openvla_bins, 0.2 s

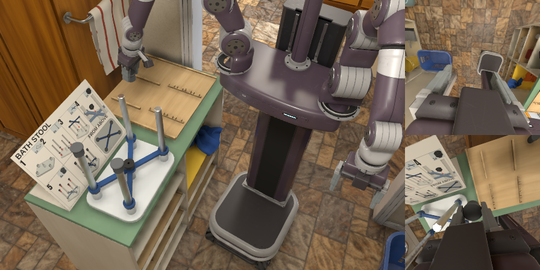R -270 -229 1360, -19 52 83, 51 -67 54, 40. L 394 152 948, 2 68 74, -86 -37 36, 94. Base. Camera 2051, 1 -63 -78

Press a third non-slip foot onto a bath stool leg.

121 142 88 128 114 110 82 128 128 128 128 128 128 255 128 128 128
